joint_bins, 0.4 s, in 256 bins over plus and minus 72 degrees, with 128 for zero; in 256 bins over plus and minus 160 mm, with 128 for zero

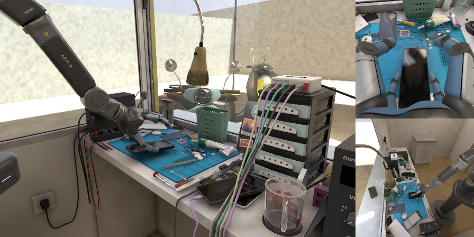R joints -37 30 2 120 4 -22 131, 493 385 77, 62 49 -61, 10 -82 -56, 108, tips 0 -60 146, 61 0 147, -1 64 146, -63 1 146. Camera 641 -450 361, -8 96 -26, 100 7 -3

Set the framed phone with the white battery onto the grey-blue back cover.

110 139 120 107 139 138 124 157 128 128 128 128 128 128 128 127 128 129 128 128
